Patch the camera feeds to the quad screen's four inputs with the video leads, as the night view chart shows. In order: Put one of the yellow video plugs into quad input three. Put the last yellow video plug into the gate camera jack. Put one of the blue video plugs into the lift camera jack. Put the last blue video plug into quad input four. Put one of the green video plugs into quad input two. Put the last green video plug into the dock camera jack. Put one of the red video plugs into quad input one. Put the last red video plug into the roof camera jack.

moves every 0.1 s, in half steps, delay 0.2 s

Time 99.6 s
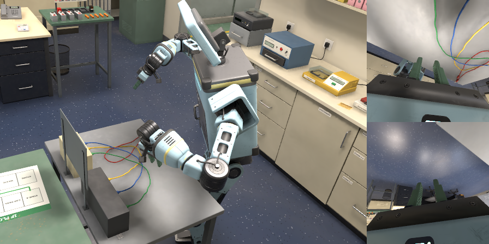C533 R462756724452586514474500404029e525705785 L502760566520594528419500559029e552720506

R452500518 L475514594504498498500
R450500518 L474514598504498496500
R450500518 L474516600504498496500
R456500515 L474516600504498498500
R466500512 L474516602504498498500
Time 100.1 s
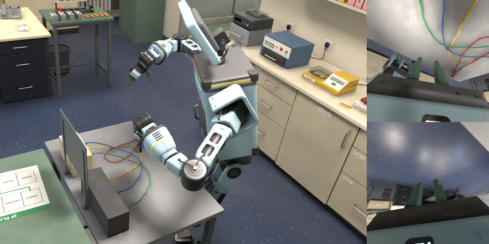C533 R449756729452587513473500404029e522706784 L495765591522592531418501557029e533732518

R483500506500500500500 L474516600504498498500
R496500502 L474516600504498496500
R500498500 L474516600506498497500e447518570
L474516600506498499500
R500500500 L474514600504496498500
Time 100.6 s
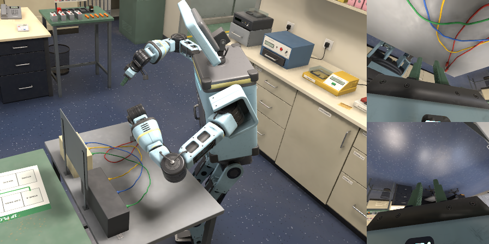C533 R445756730452587513473500404029e520706783 L488769619525590535417501556029e516739537

L474514600504496498500
L474516600504498498500
L474516600504498498500
L474516598504498498500
L477518594504498498500
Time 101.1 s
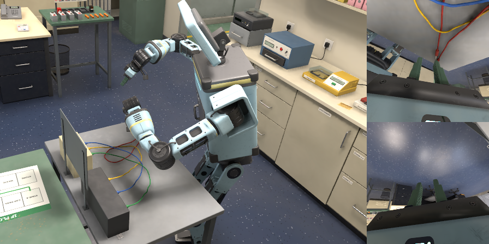C533 R445756730452587513473500404029e520706783 L481773647526589539416501554029e505742560

L484526583506498499500
L494534566504498498500
L503536545504498498500
L507534525
L507522511502498500500
